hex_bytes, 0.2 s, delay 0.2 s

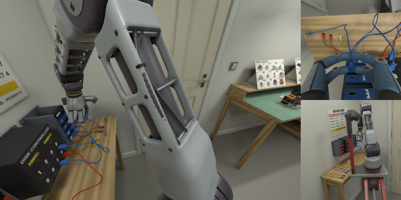R -353 373 417, -11 99 -2, 23 0 -97, 0, tips 18 -7 131, 18 5 131, -18 14 131, -18 -13 130. Base. Camera 1414, 0 51 86, 100 0 0

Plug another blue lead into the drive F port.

7EA80380780E8037FEFFD800800800800800800800800800800800800800800800
